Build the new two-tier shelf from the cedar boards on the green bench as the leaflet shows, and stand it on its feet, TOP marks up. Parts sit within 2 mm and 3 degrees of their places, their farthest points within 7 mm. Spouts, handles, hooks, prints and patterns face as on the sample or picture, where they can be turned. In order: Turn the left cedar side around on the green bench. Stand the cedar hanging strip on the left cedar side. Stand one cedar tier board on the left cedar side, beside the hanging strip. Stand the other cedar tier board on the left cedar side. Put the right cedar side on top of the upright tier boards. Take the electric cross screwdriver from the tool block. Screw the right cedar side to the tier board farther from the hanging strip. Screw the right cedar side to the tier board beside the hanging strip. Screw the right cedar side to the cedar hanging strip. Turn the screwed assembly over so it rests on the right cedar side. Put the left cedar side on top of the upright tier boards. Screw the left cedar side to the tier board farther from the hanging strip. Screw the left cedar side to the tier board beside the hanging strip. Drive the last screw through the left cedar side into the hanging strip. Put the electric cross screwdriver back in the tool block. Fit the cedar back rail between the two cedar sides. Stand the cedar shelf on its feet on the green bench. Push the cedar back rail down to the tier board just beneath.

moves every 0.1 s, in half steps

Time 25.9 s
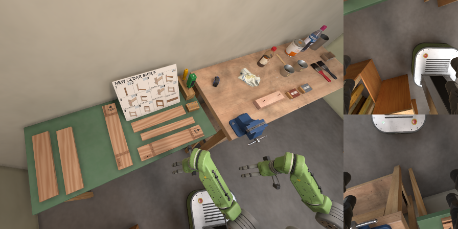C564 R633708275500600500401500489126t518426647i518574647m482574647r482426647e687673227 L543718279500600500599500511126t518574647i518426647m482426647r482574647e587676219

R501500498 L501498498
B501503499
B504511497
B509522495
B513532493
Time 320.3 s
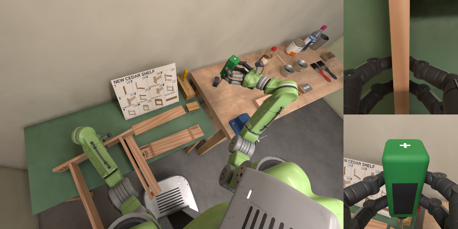C564 R582637382435533568572497570034t519479644i518529647m482528647r482478644e603679298 L420741309503600505548503412008t519511645i518486645m482488645r482512646e468691248

Ri498442462m498443463r498551461 L478498484499514498500
Ri498442462m498443463r498551461 L489496491
Ri498442462m498443463r498551461
Ri498442462m498443463r498551461 L500496497
Ri498442462m498443463r498551461
Ri498442462m498443463r498551461
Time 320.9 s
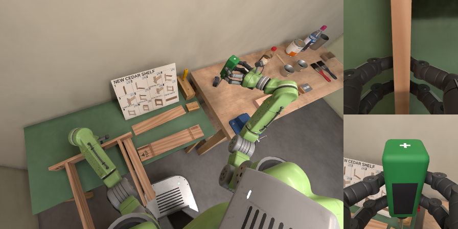C564 R582637382435533568572497570034t519479644i518529647m482528647r482478644e603679298 L418741307503600504544503410008t518511645i518487645m482488645r482512646e467691248

Ri498442462m498443463r498551461
Rt500539477i498442462m498443463r498551461
Ri498442462m498443463r498551461 L502496499
Ri498442462m498443463r498551461
Ri498442462m498443463r498551461
Ri498442462m498443463r498551461 L500496497
Ri498442462m498443463r498551461 L500496497499502496500
Ri498442462m498443463r498551461 L494500495499506496500
Ri498442462m498443463r498551461 L490504493500508497500
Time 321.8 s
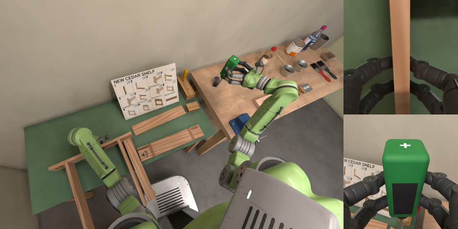C564 R582637382435533568572497570034t519479644i518529647m482528647r482478644e603679298 L418741307504600504543502410009t518511645i518486646m482488644r482513646e466690248

Ri498442462m498443463r498551461 L486508490500510497500
Ri498442462m498443463r498551461 L486510490500512497500
Ri498442462m498443463r498551461 L490512493
Ri498442462m498443463r498551461 L497514495
Ri498442462m498443463r498551461 L499508496502504499500
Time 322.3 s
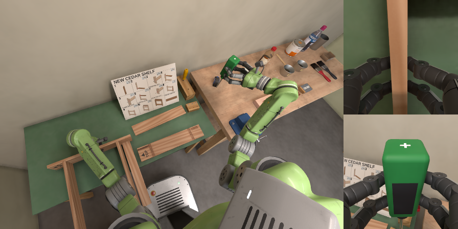C564 R582637382435533568572497570034t519479644i518529647m482528647r482478644e603679298 L415745306504600503538501407008t518511645i518486646m482488645r482512645e465692248

Ri498442462m498443463r498551461 L500502497
Ri498442462m498443463r498551461
Ri498442462m498443463r498551461
Ri498442462m498443463r498551461 L499498498500502497500
Ri498442462m498443463r498551461
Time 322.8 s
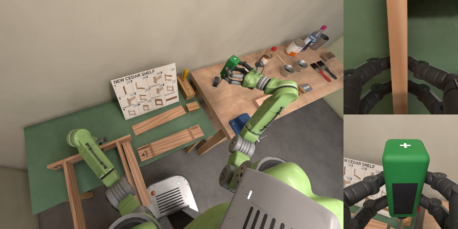C564 R582637382435533568572497570034t519479644i518529647m482528647r482478644e603679298 L415744306504600502537501407008t518511645i518486646m482488645r482512645e465691248

Ri498442463m498443463r498551461
Ri498442463m498443463r498551461 L499498496502502499500
Ri498442463m498443463r498551461 L500496497500502497500
Ri498442462m498443463r498551461
Ri498442462m498443463r498551461
Ri498442462m498443463r498551461
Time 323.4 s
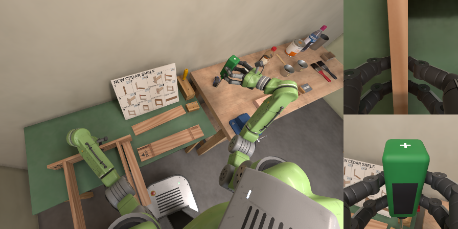C564 R582637382435533568572497570034t519479644i518529647m482528647r482478644e603679298 L415744306504600502537500407008t518511645i518486646m482488645r482512645e465691249

Ri498442462m498443463r498551461
Ri498442462m498443463r498551461 L499500498501500502500t500480489i500532482m500529484r500469482
Ri498442462m498443463r498551460 Lt500499500i500501500m500501500r500499500
Ri498442462m498443463r498551460 Lt500501500i500499500m500499500r500500501
Ri498442462m498443463r498551461 Lt500501500i500499500m500499500r500501500
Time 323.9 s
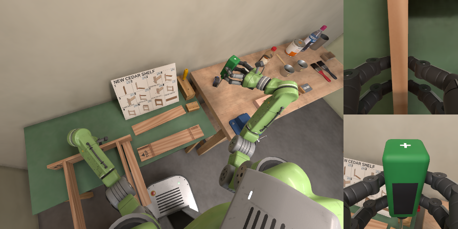C564 R582637382435533568572497570034t519479644i518529647m482528647r482478644e603679298 L415744306503600502538501407013t519513646i518484646m482486645r482514646e465691249

Ri498442462m498443463r498551461 Lt500501499i500499499m500499499
Ri498442462m498443463r498551461 L500500497t500502499i500498499m500499499r500501499
Ri498442462m498443463r498551461 Lt500510500i500492500m500491501r500509500
Ri498442462m498443463r498551461 Lt500516501i500485501m500483502r500517500
Ri498442462m498443463r498551461 Lt500516501i500485501m500484502r500517500
